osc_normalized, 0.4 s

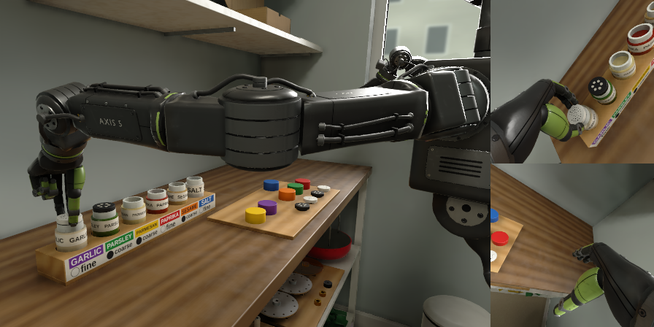R 453 -367 256, 0 -1 -100, 100 0 0, 96, tips 15 -12 123, 21 106 124, 4 106 125, -13 107 122, -28 104 102. L 511 619 110, 2 3 -100, -100 10 -2, 35, tips 15 -19 125, 24 -69 126, 7 -69 125, -10 -43 56, -22 -42 51. Base. Camera -132 811 333, 69 -69 -21, -70 -71 2

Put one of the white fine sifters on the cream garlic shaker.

[0.000, 0.000, 0.000, 0.000, 0.000, 0.000, -1.00, 0.000, 0.000, 0.000, 0.000, 0.000, 0.000, 0.000, 0.000, 0.000, 0.000, 0.000, 0.000, 0.000, 0.000, 0.000, 0.001, -0.004, -0.008, 0.000, 0.000, 0.000, 0.56, -0.007, 0.080, 0.014, 0.008, -0.054, 0.014, 0.001, -0.033, 0.010, 0.000, 0.000, 0.000, 0.000, 0.000, 0.000, 0.000, 0.000, 0.000]
